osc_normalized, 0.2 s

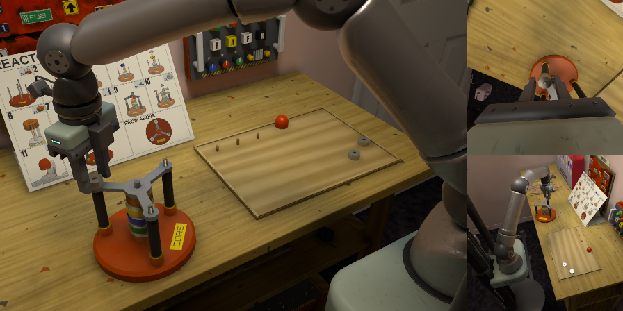R 418 479 1009, 0 0 -100, 56 -83 0, 37. Base. Camera -211 582 1479, 70 -42 -58, -51 -86 1

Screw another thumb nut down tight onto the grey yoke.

[-0.005, -0.004, 0.050, 0.000, 0.000, 0.000, 0.32, 0.000, 0.000, 0.000]
